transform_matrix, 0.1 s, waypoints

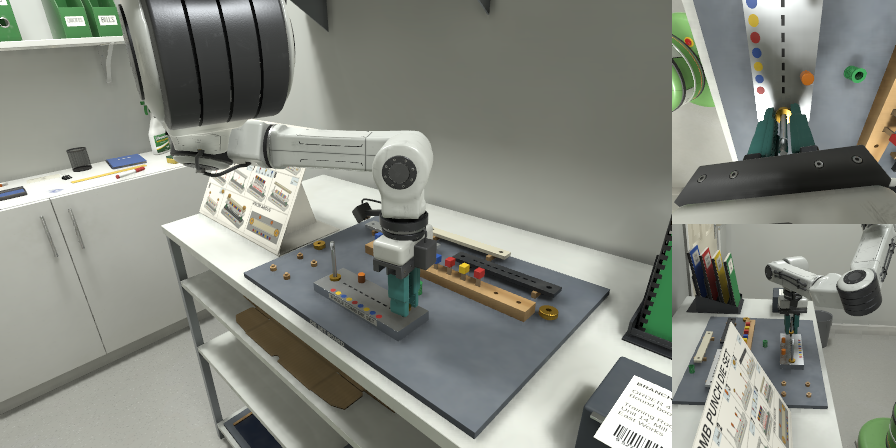R 598 33 58, 0 0 -100, 99 17 0, 19. Base. Camera 169 -333 443, 58 71 -40, 75 -66 -7
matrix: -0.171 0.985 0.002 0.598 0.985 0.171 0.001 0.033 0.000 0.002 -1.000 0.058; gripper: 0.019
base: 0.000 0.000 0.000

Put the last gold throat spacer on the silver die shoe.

matrix: -0.171 0.985 0.002 0.598 0.985 0.171 0.002 0.033 0.001 0.003 -1.000 0.046; gripper: 0.000
